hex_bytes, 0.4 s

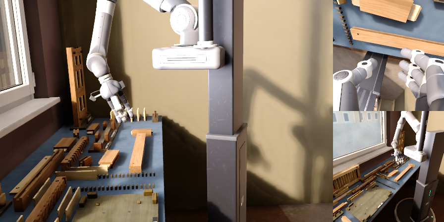R -206 333 1468, 40 91 -9, -9 14 99, 50, tips 0 -38 176, 30 35 178, 0 35 178, -30 35 178. Base. Camera 529, -1 21 98, 100 4 0

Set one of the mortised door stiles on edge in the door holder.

AC66E9801714862495AD2800800800800800800800800800800800800800800800
